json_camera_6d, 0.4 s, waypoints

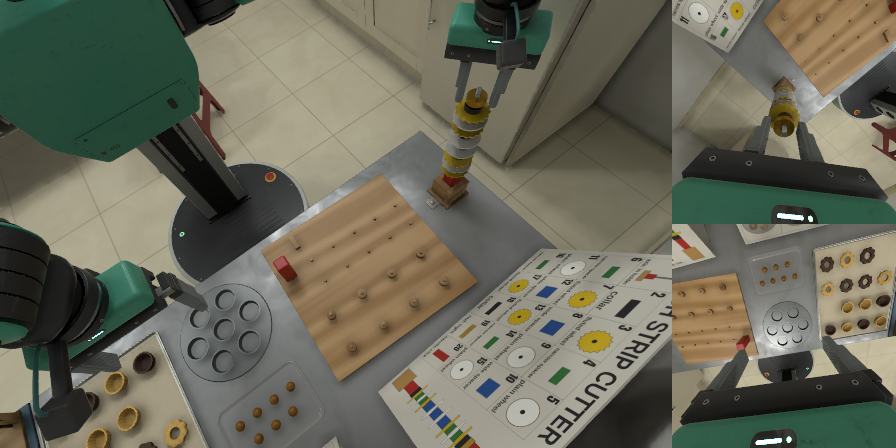R -221 131 427, 12 43 90, -81 56 -16, 110. L 210 -192 521, 13 43 90, -94 -25 25, 38. Camera 1457, -13 -43 -90
{"right": {"position": [-0.221, 0.131, 0.427], "rotation": [0.571, 0.707, -0.417, -0.812, 0.563, -0.156], "gripper": 0.110}, "left": {"position": [0.210, -0.192, 0.521], "rotation": [-0.331, 0.869, -0.368, -0.935, -0.251, 0.251], "gripper": 0.038}}

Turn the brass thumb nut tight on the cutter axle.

{"right": {"position": [-0.221, 0.131, 0.427], "rotation": [0.571, 0.708, -0.416, -0.812, 0.563, -0.156], "gripper": 0.110}, "left": {"position": [0.211, -0.192, 0.521], "rotation": [-0.246, 0.887, -0.390, -0.961, -0.173, 0.215], "gripper": 0.000}}
